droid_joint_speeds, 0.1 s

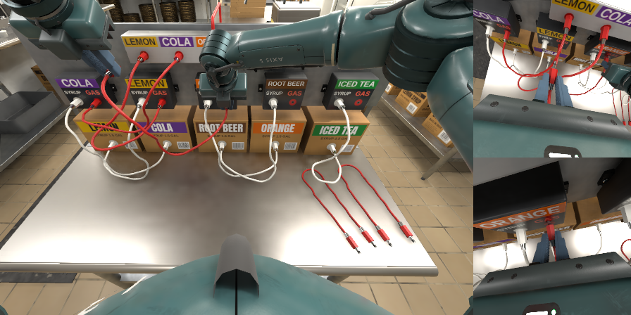R joints 109 1 -113 70 -97 65 -106, 611 28 226, 55 -2 -84, -1 -100 1, 12. L joints 133 55 -108 109 -87 80 -128, 496 250 374, 53 0 -85, -1 -100 -1, 14. Torso joints 352. Base. Head 0 46. Camera 106 -1 522, 70 0 -71, 0 -100 0

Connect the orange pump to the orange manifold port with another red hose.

[-0.03, 0.20, 0.07, 0.16, -0.08, -0.25, 0.13, 1.00, 0.01, 0.00, 0.00, 0.01, 0.00, 0.01, 0.01, 1.00, 0.000, 0.000, 0.000, 0.00, 0.00, 0.00]
